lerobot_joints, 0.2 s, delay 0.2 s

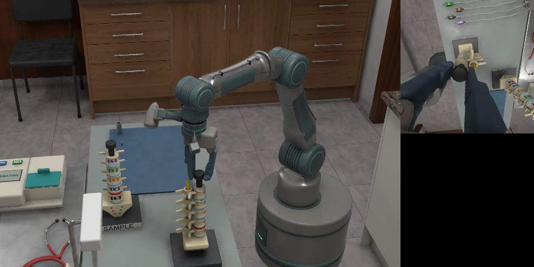R joints -36 15 73 0 91 150, 453 306 1142, 1 0 -100, 92 -40 1, 30. Torso joints 34. Base. Camera 614 1538 2044, -12 -84 -53, -99 14 0
{"j1.pos": -36.1, "j2.pos": 15.0, "j3.pos": 73.5, "j4.pos": -0.2, "j5.pos": 91.0, "j6.pos": 149.9, "grip.pos": 33, "t1.pos": 34.1, "forward.pos": 0.0, "left.pos": 0.0, "turn_left.pos": 0.0}

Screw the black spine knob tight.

{"j1.pos": -36.2, "j2.pos": 14.5, "j3.pos": 74.1, "j4.pos": -0.3, "j5.pos": 90.9, "j6.pos": 162.0, "grip.pos": 23, "t1.pos": 34.1, "forward.pos": 0.0, "left.pos": -0.1, "turn_left.pos": 0.0}
